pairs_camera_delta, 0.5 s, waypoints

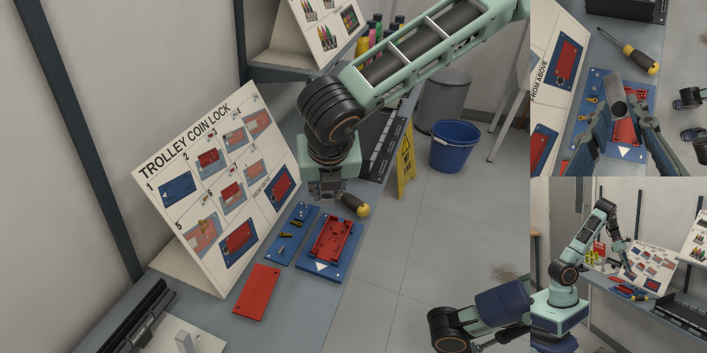R 122 29 713, 14 40 90, 99 -8 -12, 27. Camera 615, -3 -79 -61

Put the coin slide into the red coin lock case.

position x=-10 y=+89 z=-22 rotation rx=+10.9 ry=+12.7 rz=+11.9 grip=-26
